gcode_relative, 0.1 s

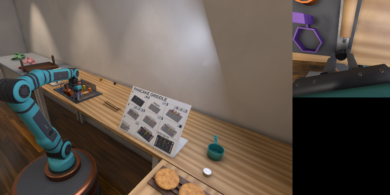R 359 162 36, 0 0 -100, 26 -96 0, 28. Base. Camera -375 -1085 695, 74 52 -43, 58 -81 3

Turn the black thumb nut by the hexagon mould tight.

G91 G1 X0.0 Y0.0 Z0.0 A0.0 B0.0 C-8.8 S18.9
